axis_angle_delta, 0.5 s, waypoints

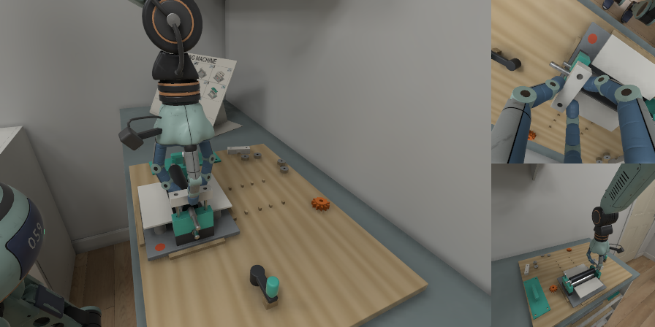R 378 -135 979, -1 -11 -99, -1 99 -11, 28, tips 0 -21 150, 19 11 147, -20 11 147. Base. Camera 308 -504 1237, 37 79 -49, 91 -41 3

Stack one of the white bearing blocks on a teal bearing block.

position: -0.1 0.0 -2.5; gripper: 1.3; thumb: 0.0 0.8 -0.3; index: -0.2 -0.5 -0.1; middle: 0.2 -0.6 -0.1
base: 0.0 0.0 0.0
